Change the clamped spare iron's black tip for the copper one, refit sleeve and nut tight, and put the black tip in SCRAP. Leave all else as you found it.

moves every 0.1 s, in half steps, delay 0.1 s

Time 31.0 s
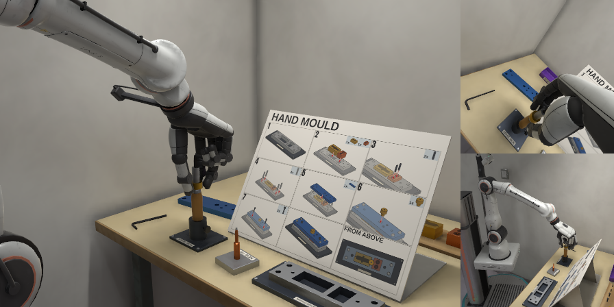C515 R484585492499600500558500582030t522541677i534592678m509592678r486557593l470556584e420487377

R500498500500540500500
R500500500500546500500
R499500498498552499500
R500498500498560499500
R500498500498574499500
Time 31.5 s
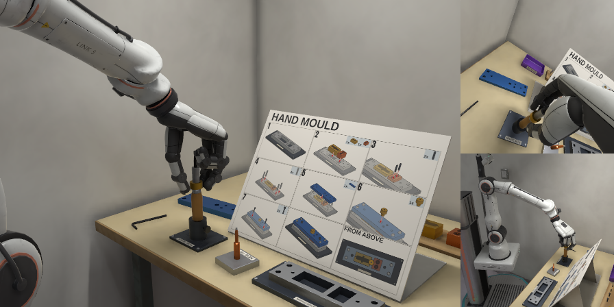C515 R484585492499600501587500549030t522541677i534592678m509592678r486557593l470556584e423487381

R500500500498584499500
R501500502498590501500
R500502500498596501500
R500502500496598501500
R500502500497604503500
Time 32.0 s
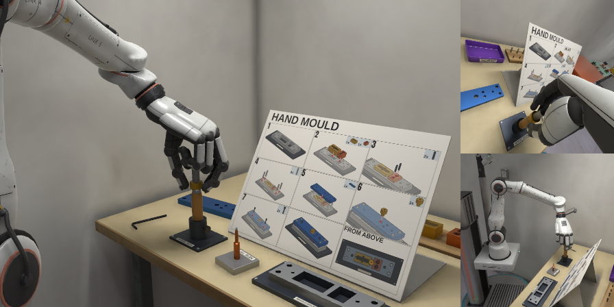C515 R484584492501600502595500468030t522541677i534592678m509592678r486557593l470556584e429490404

R498502501497604503500
R498502499497600503500t500505500i500497500m500496500
R499502498497590503500t500506500i500496500m500495500
R500502500499572502500
R500502500499552502500t500500499i500496500m500495500
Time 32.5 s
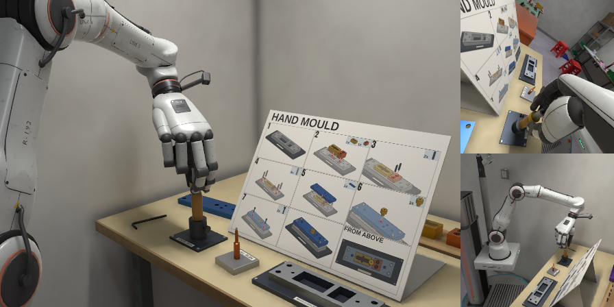C515 R484584493501600500533500406024t521544677i534589678m509588678r486557593l470556584e438500426

R499502498499534504500i500496500m500495500
R499500498501520504500m500501500
R499500498501506502500t500506499i499500500m500498499
R499500498500488500500t501512498i499498499m500496498r500501497l500500497
R499500498500468500500t501513498m500494498r500500496l501501496
